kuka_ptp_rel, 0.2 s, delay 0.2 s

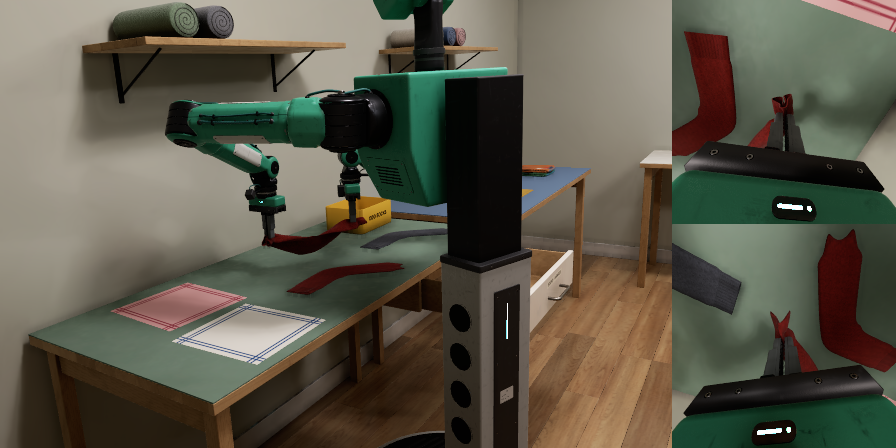R joints 52 27 -64 103 58 -102 5, 539 -97 940, 0 0 -100, -86 51 0, 4. L joints 94 38 -118 100 88 -65 -6, 574 199 938, 0 0 -100, 93 37 0, 4. Torso joints 736. Base. Camera -1016 1014 1387, 81 -54 -24, -57 -82 -6

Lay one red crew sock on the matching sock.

R: PTP_REL {A1 -1.94, A2 1.89, A3 -0.98, A4 4.55, A5 -0.80, A6 0.21, A7 1.11}
R: GRIP(5.4)
L: PTP_REL {A1 -0.56, A2 0.98, A3 -1.27, A4 5.54, A5 -4.21, A6 0.70, A7 6.81}
L: GRIP(5.7)
